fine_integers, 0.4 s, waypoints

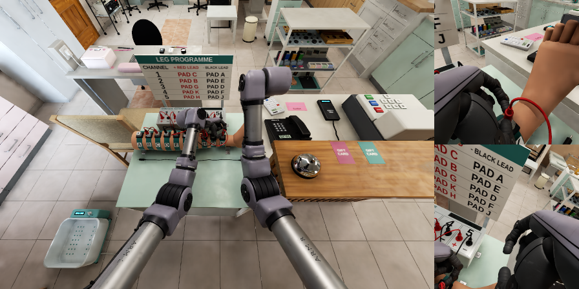R 677 -111 1114, -5 20 -98, 100 -5 -7, 9, tips 16 29 109, 22 63 110, 5 44 74, -11 40 66, -27 38 60. L 647 -29 946, -33 -51 -79, -89 44 9, 0, tips 14 -35 108, 22 -56 110, 5 -46 62, -12 -44 55, -28 -41 51. Base. Head 0 60. Camera 227 0 1571, 50 0 -87, 0 -100 0
67741,-11128,111377,-21452,-20296,-1480,902,1589,2946,10870,2236,6330,10981,500,4365,7406,-1131,4008,6580,-2706,3776,5998,64734,-2939,94553,13654,-21135,3521,40,1427,-3537,10817,2166,-5594,10984,500,-4560,6200,-1185,-4359,5520,-2789,-4087,5094,0,0,0,16,10477

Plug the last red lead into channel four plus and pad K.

67642,-11101,111334,-21448,-20291,-1470,926,1583,2906,10829,2216,6398,10999,500,4358,7471,-1158,4076,6543,-2718,3790,5948,64393,-2931,93940,13646,-21082,3443,0,1687,-4503,10314,2116,-4798,10337,500,-4399,6710,-1184,-4098,5978,-2789,-3987,5394,0,1,0,46,10483
